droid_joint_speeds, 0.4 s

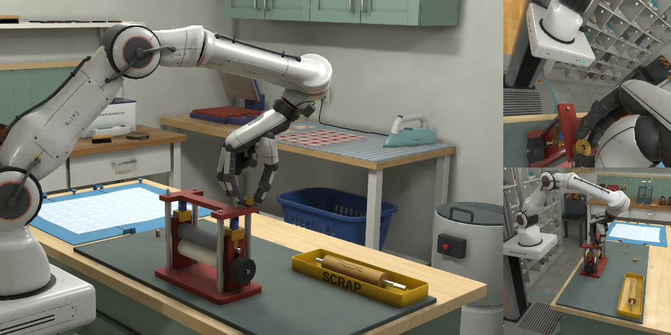R joints 16 37 67 -38 140 152, 576 -111 239, 1 0 -100, -75 66 -1, 20, tips 21 46 176, 34 87 177, 8 88 177, -15 61 79, -31 60 72. Torso joints 578. Base. Camera -561 -1324 660, 67 71 -21, 73 -68 1

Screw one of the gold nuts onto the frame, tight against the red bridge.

[-0.17, 0.05, -0.09, -0.67, 0.34, -0.94, 0.81, -0.004, -0.027, 0.005, 0.002, 0.017, 0.004, 0.000, 0.016, 0.004, 0.000, 0.000, 0.000, 0.000, 0.000, 0.000, 0.000, 0.000, 0.000, 0.000]
